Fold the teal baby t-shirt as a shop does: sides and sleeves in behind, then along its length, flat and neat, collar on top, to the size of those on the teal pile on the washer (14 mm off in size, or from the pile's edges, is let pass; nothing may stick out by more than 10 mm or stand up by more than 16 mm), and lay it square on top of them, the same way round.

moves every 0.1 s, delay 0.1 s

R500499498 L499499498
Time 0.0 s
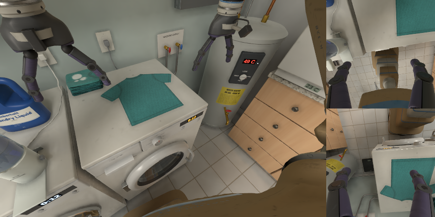C549 R547562358500600500408500462126t500426646i500574647e539489302 L449552311500600500593500538126t500575646i500426647e438487253 E477548

B502496501
B506487504
B511475508
R502500501 B516463511
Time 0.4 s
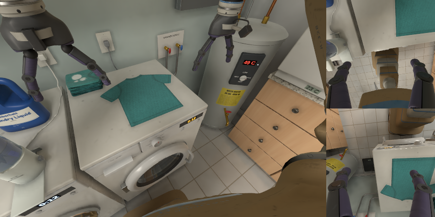C549 R547562359500600500408500462126t500426646i500574647e541489303 L449552311500600500593500538126t500575646i500426647e440488255 E477548

B521453514
B524446516
B526441518
B526442518
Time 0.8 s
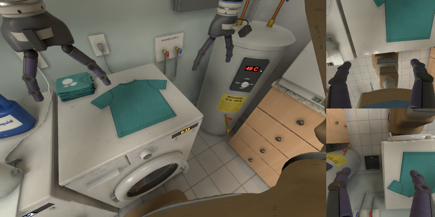C549 R547562358500600500408500462126t500426646i500574647e540489302 L448552311500600500593500538126t500575646i500426647e439488253 E477548

L500499497 B525446516
B522451515
B518460512
B513471509
